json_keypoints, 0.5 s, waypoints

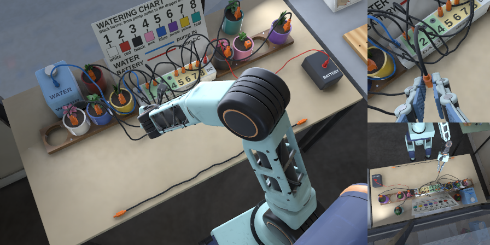R 515 129 194, 48 -20 -86, -39 -92 0, 14. Base. Camera 47 269 1200, 36 -18 -92, -45 -89 -1
{"arm": {"points": [457.9, 153.2, 296.4, 521.7, 144.9, 193.7, 508.8, 114.0, 193.6]}, "base": [0.0, 0.0, 0.000]}

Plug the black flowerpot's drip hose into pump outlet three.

{"arm": {"points": [499.0, 107.7, 234.3, 584.0, 103.0, 148.6, 578.1, 75.9, 148.8]}, "base": [-0.1, 0.1, 0.000]}
